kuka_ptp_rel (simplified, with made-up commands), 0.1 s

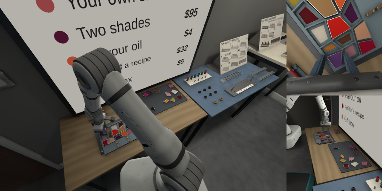R joints -43 44 114 0 22 -38, 409 328 24, 0 0 -100, -99 16 0, 47. Torso joints 484. Base. Camera 1 137 774, 66 -11 -74, -17 -99 0

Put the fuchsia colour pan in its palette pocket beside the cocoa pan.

PTP_REL {A1 0.00, A2 -1.04, A3 0.21, A4 -0.01, A5 0.82, A6 0.01}
GRIP(52.8)
